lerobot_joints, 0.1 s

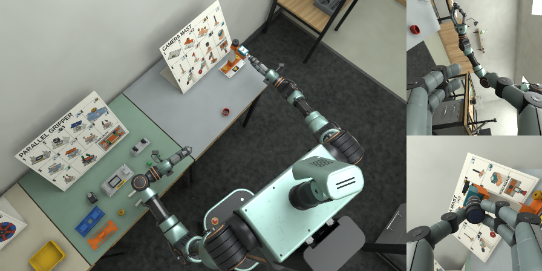R joints 5 31 64 -17 29 -158, 639 -454 184, 99 14 4, 10 -41 -91, 18, tips 0 -19 144, 12 17 146, -12 16 147. L joints 5 17 90 107 -90 79, 443 106 255, 0 -100 0, -26 0 97, 35, tips 0 27 145, 12 -25 146, -12 -25 147. Torso joints 835. Base. Camera 146 295 1434, 25 -23 -94, -60 -80 3
{"right_j1.pos": 4.8, "right_j2.pos": 31.0, "right_j3.pos": 64.3, "right_j4.pos": -17.5, "right_j5.pos": 29.0, "right_j6.pos": -158.0, "right_grip.pos": 14, "right_thumb_x.pos": 0.0, "right_thumb_y.pos": -18.5, "right_thumb_z.pos": 144.4, "right_index_x.pos": 11.5, "right_index_y.pos": 16.7, "right_index_z.pos": 146.0, "right_middle_x.pos": -11.5, "right_middle_y.pos": 16.5, "right_middle_z.pos": 146.6, "left_j1.pos": 4.6, "left_j2.pos": 17.0, "left_j3.pos": 89.6, "left_j4.pos": 107.1, "left_j5.pos": -90.1, "left_j6.pos": 79.2, "left_grip.pos": 28, "left_thumb_x.pos": 0.0, "left_thumb_y.pos": 26.5, "left_thumb_z.pos": 145.1, "left_index_x.pos": 11.5, "left_index_y.pos": -25.3, "left_index_z.pos": 146.4, "left_middle_x.pos": -11.5, "left_middle_y.pos": -25.5, "left_middle_z.pos": 146.7, "t1.pos": 834.9, "forward.pos": 0.0, "left.pos": 0.0, "turn_left.pos": 0.0}

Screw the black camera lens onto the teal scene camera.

{"right_j1.pos": 5.7, "right_j2.pos": 30.8, "right_j3.pos": 64.0, "right_j4.pos": -19.9, "right_j5.pos": 28.5, "right_j6.pos": -156.3, "right_grip.pos": 2, "right_thumb_x.pos": 0.0, "right_thumb_y.pos": -0.3, "right_thumb_z.pos": 136.4, "right_index_x.pos": 11.5, "right_index_y.pos": 1.6, "right_index_z.pos": 140.0, "right_middle_x.pos": -11.5, "right_middle_y.pos": 0.4, "right_middle_z.pos": 140.6, "left_j1.pos": 4.5, "left_j2.pos": 17.0, "left_j3.pos": 89.6, "left_j4.pos": 107.1, "left_j5.pos": -90.1, "left_j6.pos": 79.2, "left_grip.pos": 28, "left_thumb_x.pos": 0.0, "left_thumb_y.pos": 26.6, "left_thumb_z.pos": 145.0, "left_index_x.pos": 11.5, "left_index_y.pos": -25.4, "left_index_z.pos": 146.3, "left_middle_x.pos": -11.5, "left_middle_y.pos": -26.0, "left_middle_z.pos": 146.7, "t1.pos": 834.9, "forward.pos": 0.0, "left.pos": -0.1, "turn_left.pos": 0.0}
